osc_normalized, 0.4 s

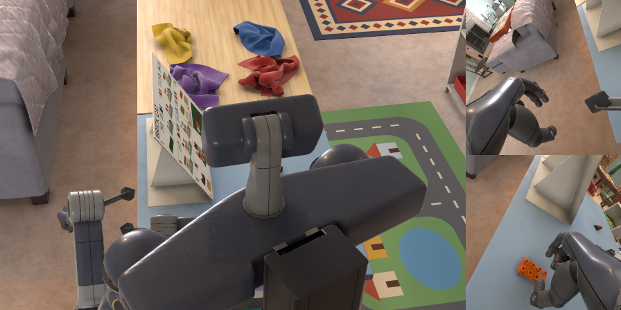R 471 -6 793, 0 0 -100, 79 -61 0, 27, tips 16 18 106, 16 76 108, 6 44 74, -10 40 66, -22 39 59. L 483 200 963, -1 0 -100, -100 0 1, 43, tips 15 -18 124, 24 -76 125, 6 -75 125, -10 -41 66, -21 -39 60. Base. Camera -592 418 2138, 65 -37 -66, -51 -86 -1

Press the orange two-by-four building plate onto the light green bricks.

[-0.002, -0.004, -0.212, 0.011, 0.004, -0.014, 0.44, 0.000, 0.000, 0.000, 0.000, 0.000, 0.000, 0.000, 0.000, 0.000, 0.000, 0.000, 0.000, 0.000, 0.000, 0.000, 0.000, 0.000, 0.000, 0.000, 0.000, 0.000, 0.09, 0.000, 0.000, 0.000, 0.000, 0.000, 0.000, 0.000, 0.000, 0.000, 0.000, 0.000, 0.000, 0.000, 0.000, 0.000, 0.000, 0.000, 0.000]
